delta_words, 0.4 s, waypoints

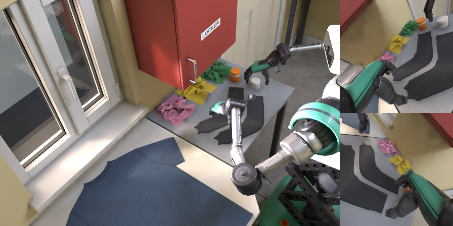R 325 1272 1352, 1 100 1, -96 1 27, 81, tips 15 -1 124, 21 95 125, 4 96 125, -12 96 122, -28 97 106. L 133 1271 1113, 0 100 0, 46 0 -89, 82, tips 15 1 124, 21 -95 125, 4 -97 125, -12 -96 122, -28 -97 106. Base. Camera 2169, -7 73 68, 100 9 0

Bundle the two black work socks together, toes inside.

R left 2 down 51 near 9 ccw 3 close 14t500508500i500492500m500492500r500492500l500490503 L right 6 down 50 near 1 cw 2 close 15t500492500i500508500m500509500r500508500l500510503
